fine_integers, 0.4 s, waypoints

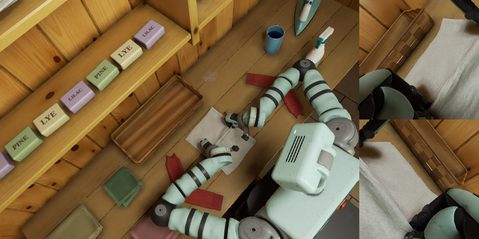R 453 -81 867, -2 0 -100, 98 19 -2, 0, tips 12 29 104, 17 41 105, 3 42 105. L 449 73 867, -1 0 -100, -99 12 1, 0, tips 13 -28 105, 20 -40 105, 3 -42 105. Base. Camera 183 319 2059, 36 -20 -91, -70 -70 -12
45267,-8082,86694,-19899,-24119,170,31,1194,2881,10447,1735,4145,10518,342,4198,10493,44928,7299,86721,20802,-23415,-126,26,1276,-2847,10516,1980,-4033,10499,333,-4233,10543,0,0,0

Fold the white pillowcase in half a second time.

42880,-8279,94633,-19604,-23742,1054,0,1329,4044,10096,1670,3421,10221,385,3890,10342,42410,7230,94642,20457,-23028,-995,2,1349,-4401,10021,1707,-3195,10147,379,-3924,10377,-15,-1,1
